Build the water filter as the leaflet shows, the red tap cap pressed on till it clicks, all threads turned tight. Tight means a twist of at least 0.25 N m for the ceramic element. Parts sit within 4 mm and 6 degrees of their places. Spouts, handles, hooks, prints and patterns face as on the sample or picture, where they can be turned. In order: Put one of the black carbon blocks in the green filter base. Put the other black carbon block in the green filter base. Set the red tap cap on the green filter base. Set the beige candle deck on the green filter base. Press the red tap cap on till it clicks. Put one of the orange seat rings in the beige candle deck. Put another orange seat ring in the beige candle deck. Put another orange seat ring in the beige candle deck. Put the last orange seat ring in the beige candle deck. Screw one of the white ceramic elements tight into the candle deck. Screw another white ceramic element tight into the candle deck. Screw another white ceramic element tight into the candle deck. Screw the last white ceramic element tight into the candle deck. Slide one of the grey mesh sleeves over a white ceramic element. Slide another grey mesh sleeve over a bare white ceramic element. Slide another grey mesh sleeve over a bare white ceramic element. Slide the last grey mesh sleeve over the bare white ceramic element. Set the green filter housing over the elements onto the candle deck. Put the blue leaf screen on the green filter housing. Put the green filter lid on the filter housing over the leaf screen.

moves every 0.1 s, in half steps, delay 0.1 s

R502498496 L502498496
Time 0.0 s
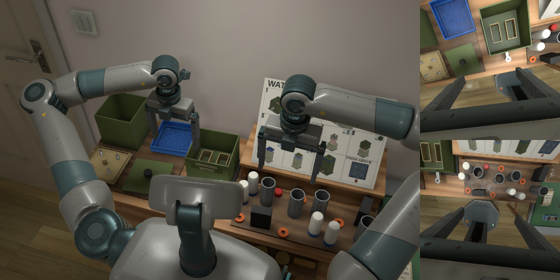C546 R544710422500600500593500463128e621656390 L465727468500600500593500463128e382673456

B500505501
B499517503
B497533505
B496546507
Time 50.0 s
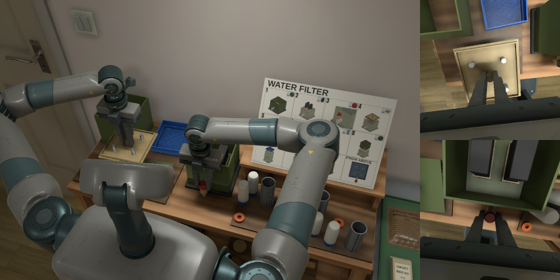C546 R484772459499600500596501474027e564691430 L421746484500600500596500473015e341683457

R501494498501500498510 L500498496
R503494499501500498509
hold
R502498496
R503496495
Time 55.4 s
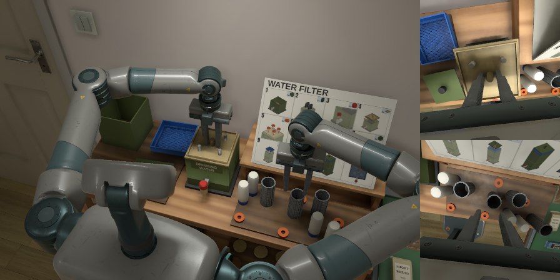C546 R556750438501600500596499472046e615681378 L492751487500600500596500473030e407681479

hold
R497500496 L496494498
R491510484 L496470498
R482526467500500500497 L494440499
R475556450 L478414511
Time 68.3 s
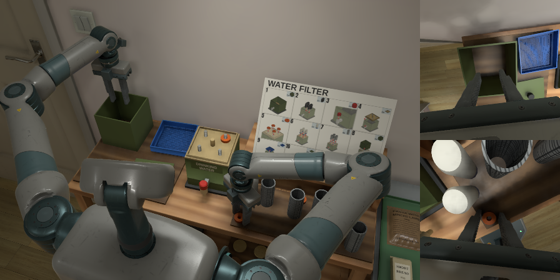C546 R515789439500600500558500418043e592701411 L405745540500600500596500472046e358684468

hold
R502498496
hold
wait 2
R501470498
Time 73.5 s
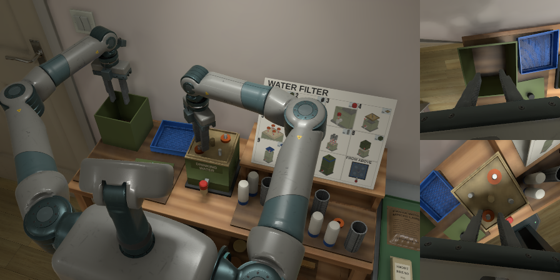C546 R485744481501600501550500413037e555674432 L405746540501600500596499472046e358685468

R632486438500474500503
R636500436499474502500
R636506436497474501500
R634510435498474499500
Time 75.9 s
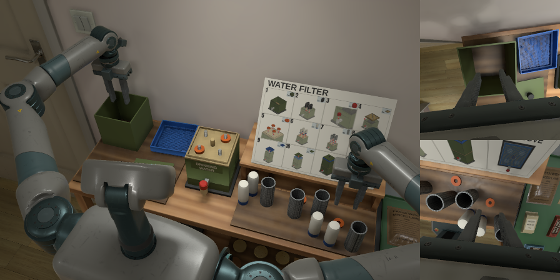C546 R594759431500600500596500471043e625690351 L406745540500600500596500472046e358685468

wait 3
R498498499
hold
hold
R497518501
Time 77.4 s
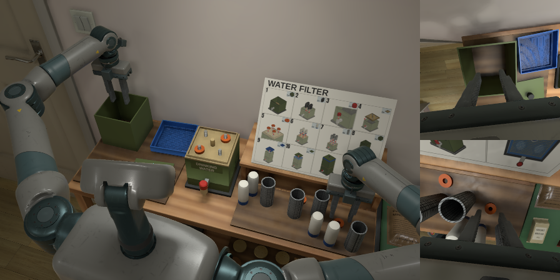C546 R594779432500600500596500471043e625696353 L405745540500600500596500472046e358684468

R499560497
R499536497
R498518499
hold
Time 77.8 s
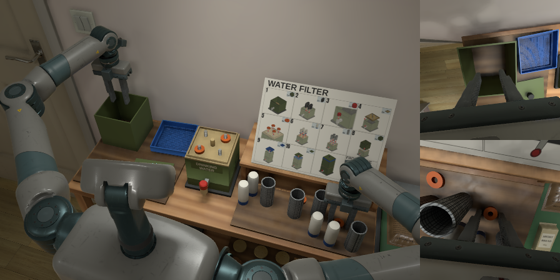C546 R594788431500600500596500471043e624701354 L405745540500600500596500472046e358685468

R498500499500500500485
hold
hold
hold
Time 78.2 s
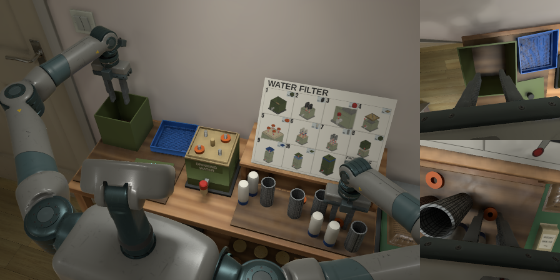C546 R594789432500600500596500471032e624701354 L405745540500600500596500472046e358684468

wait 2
R499468497
R499436497
R501398498e503460495
R498376499e501450498 Le507504504
R488364505e499448506
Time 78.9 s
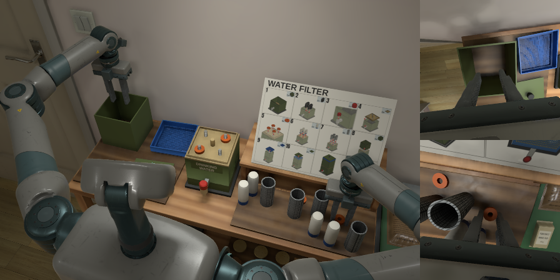C546 R594781432500600500596500471032e625698353 L405745540500600500596500472046e358684468

R475362512498496499500e495448522 Le509496505
R454372525498490499500e487450548
R433384538498486499500e481448567
R413400550500482500500
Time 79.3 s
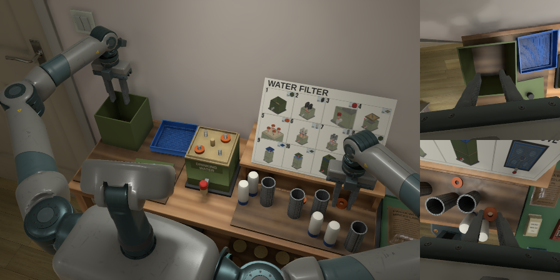C546 R591760433500600500596500472032e624690355 L405745539500600500596500472046e358684468

R402414558500478500500
R393428562500476500500
R389436564500476500500
R385446567499476502500e444466613
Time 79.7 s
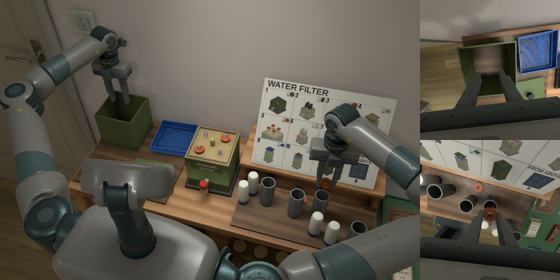C546 R577746442501600500599499483032e620683369 L405745540500600500596500472046e358684468

R383452568500476500500e438466612
R382458569502474501500e428466613
R379462570502474501500
R379468570502474501500
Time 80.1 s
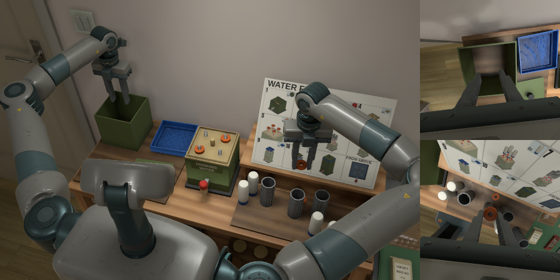C546 R558738453501600499600499496032e610677387 L405745540500600500596500472046e358684468

R379472570500474500500
R378476572502474501500
R378480572502474501500e400486598
R376486571502472501500e397488592
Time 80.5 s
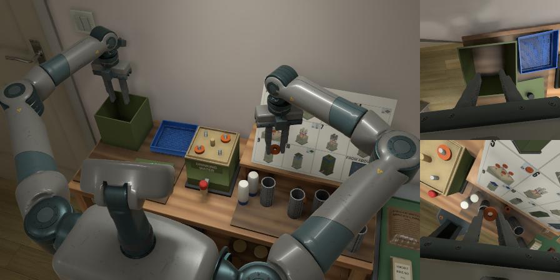C546 R539733465501600499599499511032e597673404 L405745540500600500596500472046e358684468

R378490572502472501500
R378494572502474501500
R378498572502474501500
R379504570502474501500
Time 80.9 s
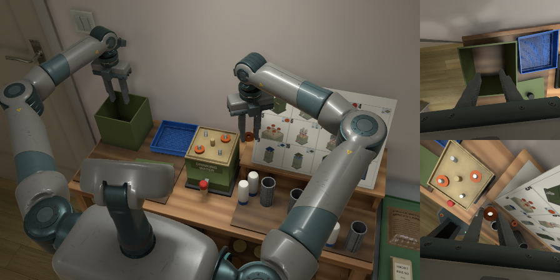C546 R520732477500600499597500525032e580671418 L405745540500600500596500472046e358684468

R379512570502474501500
R382524569502474501500
R386536565503474499500
R407550553503480499500
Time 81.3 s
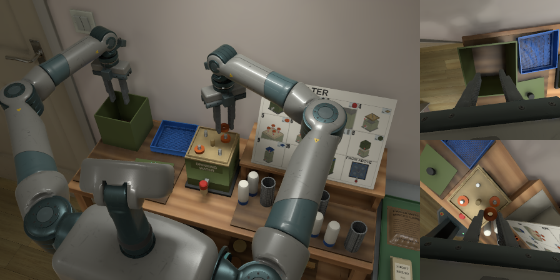C546 R501733489500600499592500539032e561673429 L405745540500600500596500472046e358684468

R430560539503484499500
R462548523
R484528509
hold
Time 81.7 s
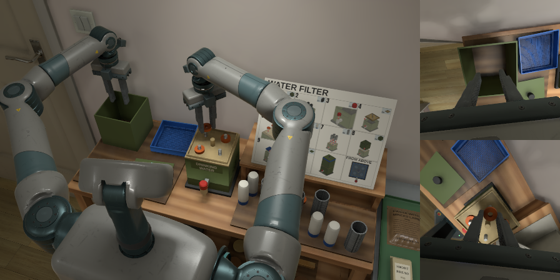C546 R487742497501600499588499548032e546679435 L405746540501600500596500472046e358684468

hold
hold
hold
hold
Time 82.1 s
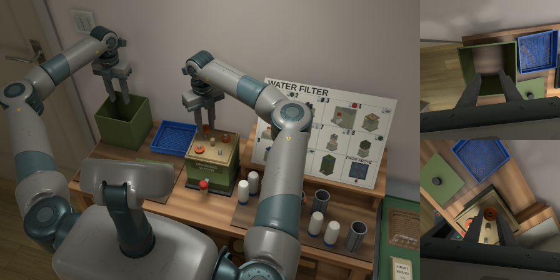C546 R487743497501600500587499549032e546679436 L405745540500600500596500472046e358684468

hold
R505498496
hold
R505498496
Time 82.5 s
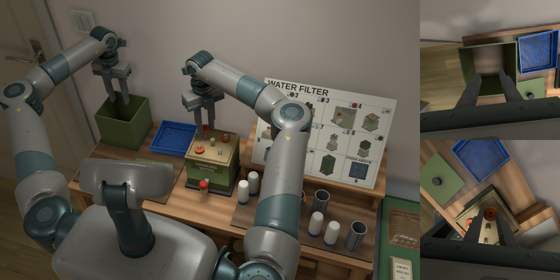C546 R487743498501600500587499549032e546679436 L405745540500600500596500472046e358684468

hold
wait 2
R502498496501500503500
R502500496
R502506496
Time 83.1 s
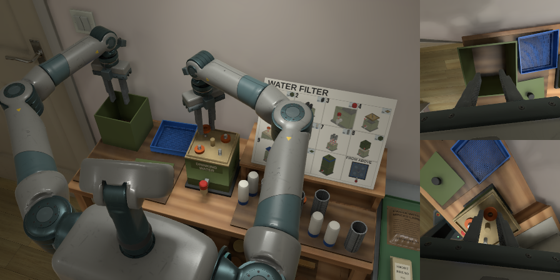C546 R487743497501600500587499548032e546680436 L405745540500600500596500472046e358684468

R499514497
R499522497
R499528497
R502534496
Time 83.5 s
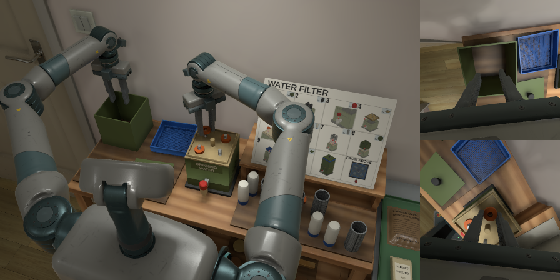C546 R487745498500600500587500548032e547681436 L405745540500600500596500472046e358684468

R502534496
R502524496
R502512496
hold
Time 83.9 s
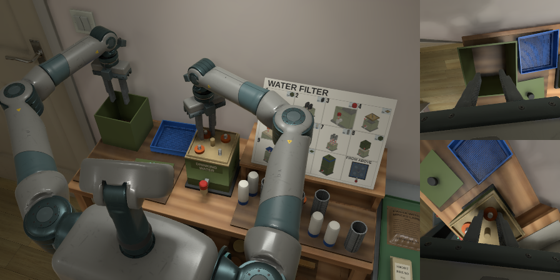C546 R487751498500600500587500548032e547684436 L405745540500600500596500472046e358684468

hold
R502502496500500500510
R502502496500500500504
R503486495
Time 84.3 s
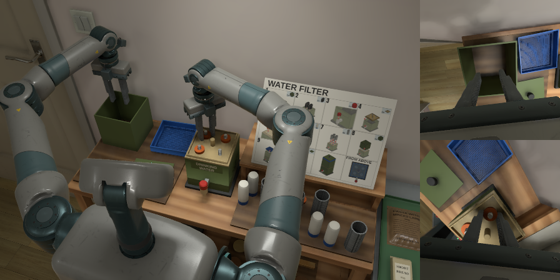C546 R487751497500600500587500548042e547684436 L405745540501600500596500472046e358684468

R507456492500502500500
R526434482500506500500
R557422467500516500500e551454478
R586432452500524500500e584456464
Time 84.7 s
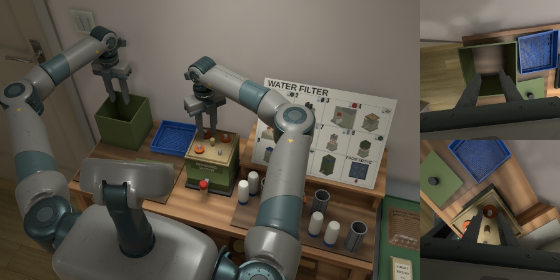C546 R488747497500600500588500548036e548682435 L405746540500600500596500472046e358684468

R610452442500530500500e606466453
R620472436499534502503
R624488433497536501500
R625500432497536501500
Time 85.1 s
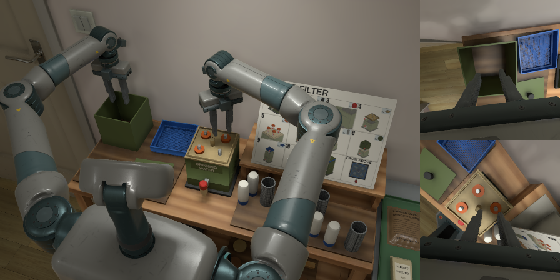C546 R503738489500600501594500534039e564675428 L405745540500600500596500472046e358684468

R623508431498536499500
R623514431498536499500
R623520431498536499500
R623526431498536499503e596516421
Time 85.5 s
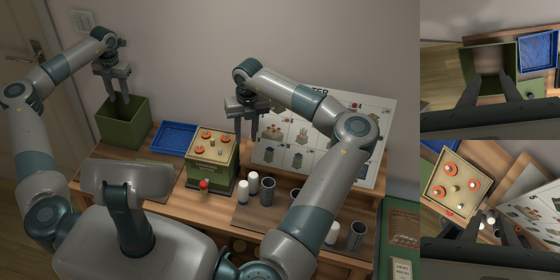C546 R522739479500600501599500515039e582676417 L405745540501600500596499472046e358684468

R623530431498534499500e591518418
R622534432498534499500e586520415
R619538433500534500500e580522414
R618544435500534500500
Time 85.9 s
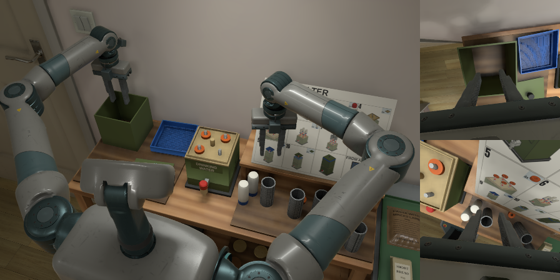C546 R542743468500600500600500496042e598678404 L405745540501600500596499472046e358684468

R615552436500534500500
R605558442498530499500
R583564452498524499500
R558554466498516499500
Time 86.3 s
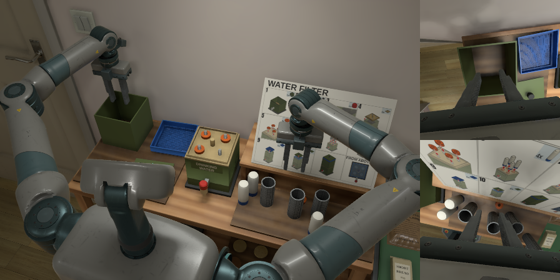C546 R560751459500600500597500477042e610683389 L405745540501600500596500472046e358684468

R531536481500510500500
hold
hold
hold
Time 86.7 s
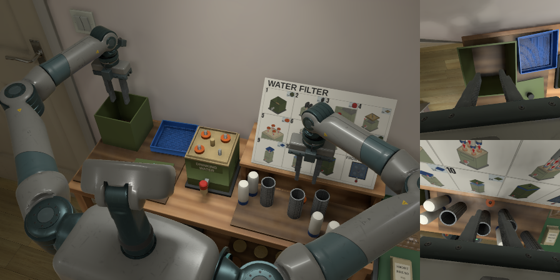C546 R567759455500600500595500470042e614687383 L405745540500600500596500472046e358684468

hold
hold
hold
R498498499
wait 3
R499498497
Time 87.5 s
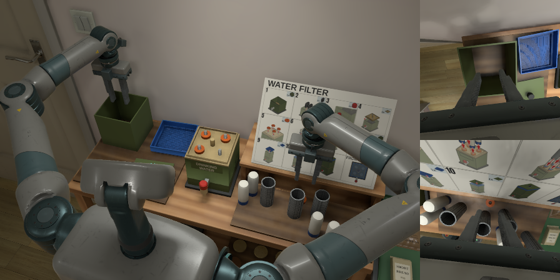C546 R567759455500600500595500470042e613687383 L405745540500600500596500472046e358684468

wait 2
R499518497
R501538498
R501564498
R501578498
R502586496e497542510
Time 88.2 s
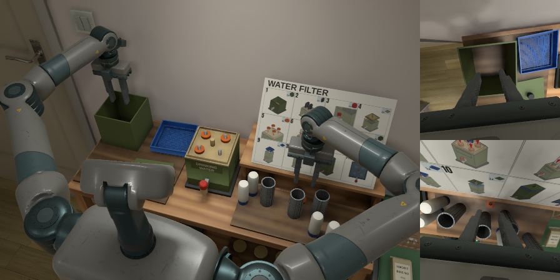C546 R567763455500600500595500470042e613690384 L405745540500600500596500472046e358684468

R500588496e493542512
R500588496e495538509
R499586497e492542510
R499574497
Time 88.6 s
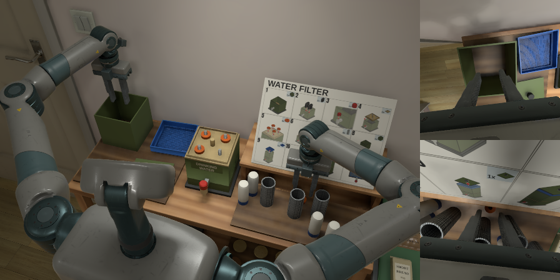C546 R567777455500600500595500470042e613696385 L405745540500600500596500472046e358684468

R501560498
R502538496
R499520497
hold
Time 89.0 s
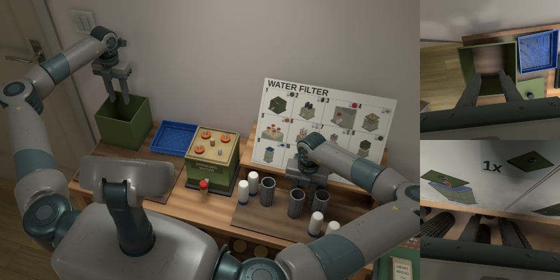C546 R567788455500600499595500470042e612701385 L405745540500600500596500472046e358683468

R499500497501500498486
hold
hold
hold
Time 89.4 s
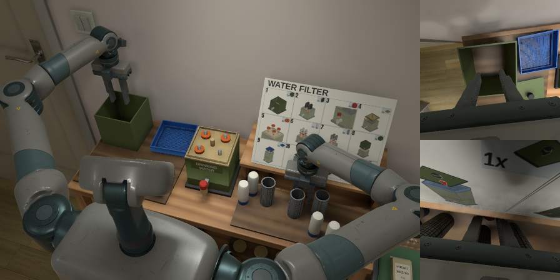C546 R567789455500600500595500470033e612702385 L405745540500600500596500472046e358683468

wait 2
R499466497
R501432498
R500392500
R498370499500502500500
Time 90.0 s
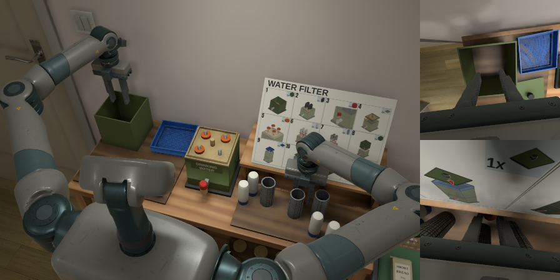C546 R567785455501600500595500470033e613700385 L405745540500600500596500472046e358683468

R483360502499514502500
R466360508499532502500e485430524
R437370518499558502500
R415382526500580500500
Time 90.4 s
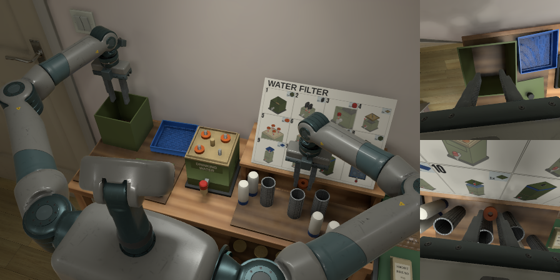C546 R565765456500600500593500464033e613690385 L405745539500600500596500472046e358683468

R396398532498598499500
R385410535500610500500
R378422538500618500500e422442587
R373432540502624501500e417442584
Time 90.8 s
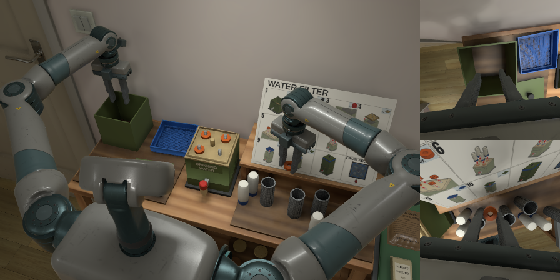C546 R550747461500600500566500425033e605680396 L405745540500600500596500472046e358683468

R368442541502628501500e407444586
R365450542502632501500e402452583
R362460543502634501500e393456582
R362472543502636501500e386460579
